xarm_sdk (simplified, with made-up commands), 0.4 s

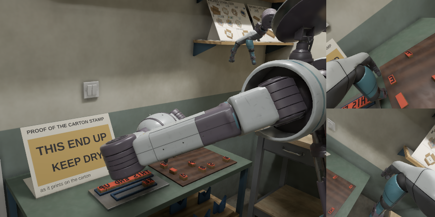R 562 -387 1369, 0 0 -100, 100 0 0, 119, tips 21 -14 152, 30 130 154, 6 130 155. L 638 117 903, 0 0 -100, -100 0 0, 29, tips 21 -24 153, 22 -92 155, 9 -55 93. Base. Camera -314 978 1500, 72 -65 -26, -66 -75 4
right.set_servo_cartesian([562.2, -387.2, 1368.7, 179.9, 0.1, 90.0])
right.set_gripper_position(850)
right.move_thumb(21.3, -13.6, 151.9)
right.move_index(29.9, 129.6, 153.6)
right.move_middle(5.7, 130.2, 154.5)
left.set_servo_cartesian([637.5, 117.0, 902.6, 179.8, 0.1, -90.0])
left.set_gripper_position(208)
left.move_thumb(21.5, -23.8, 153.1)
left.move_index(21.6, -92.1, 154.7)
left.move_middle(8.6, -54.6, 92.7)
base.move(0.0, 0.0, 0.0)

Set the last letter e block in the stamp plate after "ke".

right.set_servo_cartesian([561.4, -386.7, 1368.3, 179.9, -0.1, 90.1])
left.set_servo_cartesian([649.1, 91.7, 874.3, 180.1, 0.1, -90.9])
left.set_gripper_position(211)
left.move_thumb(20.9, -23.2, 153.2)
left.move_index(21.4, -91.9, 154.7)
left.move_middle(8.6, -54.7, 93.2)
base.move(-0.2, -0.1, 0.0)
